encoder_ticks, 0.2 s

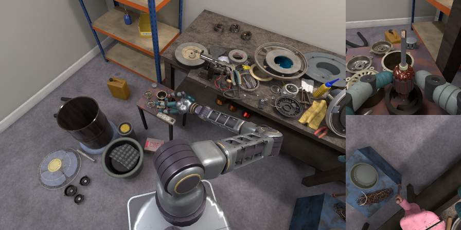R joints -20 39 1 84 -21 66 -59, 717 3 1017, 0 0 -100, 0 100 0, 202, tips 0 -119 232, 37 116 235, 0 116 235, -37 116 235. L joints 12 109 -72 97 -33 12 -113, 147 871 559, -51 77 -37, 83 55 0, 38, tips 0 35 231, 37 -124 232, 0 -31 234, -37 -124 232. Torso joints 7. Camera -9 68 1693, 11 49 -86, 98 -22 0
1816,2496,2057,3000,1808,2797,1379,202,0,-119,232,37,116,235,0,116,235,-37,116,235,2184,3286,1224,3147,1673,2179,760,38,0,35,231,37,-124,232,0,-31,234,-37,-124,232,7

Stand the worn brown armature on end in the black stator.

1816,2495,2057,3000,1808,2798,1379,202,0,-119,232,37,116,235,0,116,235,-37,116,235,2184,3286,1224,3147,1673,2178,760,46,0,41,231,37,-131,229,0,-37,234,-37,-131,229,7
